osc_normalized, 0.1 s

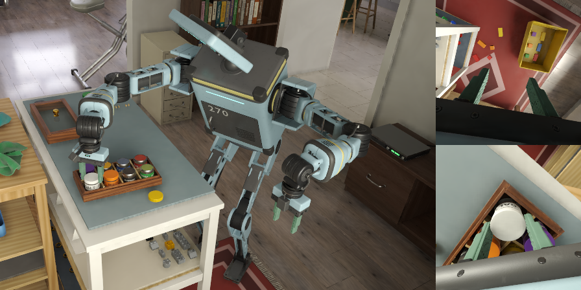R 679 -236 77, 0 -1 -100, 32 -95 1, 52. L 549 435 117, 0 0 -100, 32 95 -1, 62. Base. Camera 1647 701 1072, -76 -37 -53, -48 87 9

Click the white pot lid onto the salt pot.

[-0.001, 0.000, -0.015, 0.000, 0.000, 0.000, 0.23, 0.000, 0.000, 0.000, 0.000, 0.000, 0.000, -0.13, 0.000, 0.000, 0.000]
